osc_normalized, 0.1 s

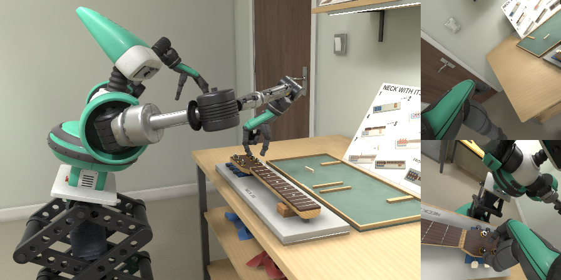R 515 -170 88, 0 1 -100, -93 38 0, 12, tips 15 28 124, 15 66 125, 6 43 74, -10 41 66, -21 39 60. L 403 231 224, 0 0 -100, -100 0 0, 96, tips 15 12 123, 21 -106 124, 4 -106 125, -13 -107 122, -28 -104 102. Base. Camera 88 -1277 432, 24 94 -25, 97 -26 -5

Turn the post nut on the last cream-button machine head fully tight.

[0.001, 0.002, -0.001, 0.003, 0.002, 0.074, 0.76, 0.000, 0.000, 0.000, 0.000, 0.000, 0.000, 0.000, 0.000, 0.000, 0.000, 0.000, 0.000, 0.000, 0.000, 0.000, 0.000, 0.000, 0.000, 0.000, 0.000, 0.000, -1.00, 0.000, 0.000, 0.000, 0.000, 0.000, 0.000, 0.000, 0.000, 0.000, 0.000, 0.000, 0.000, 0.000, 0.000, 0.000, 0.000, 0.000, 0.000]
